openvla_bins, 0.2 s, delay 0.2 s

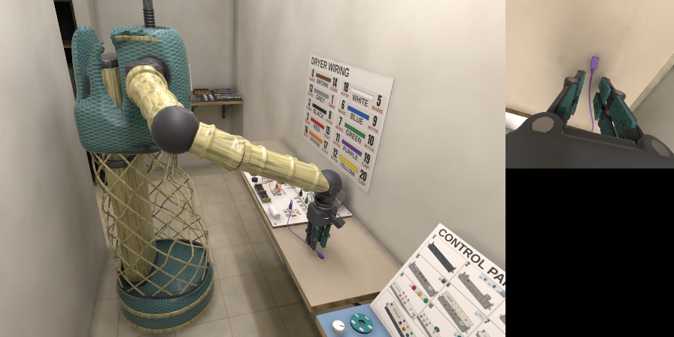R 217 245 1083, -5 86 50, -93 14 -33, 26. Base. Camera 1589, 3 -89 -45

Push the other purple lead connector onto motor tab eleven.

128 135 131 127 127 128 59 128 128 128
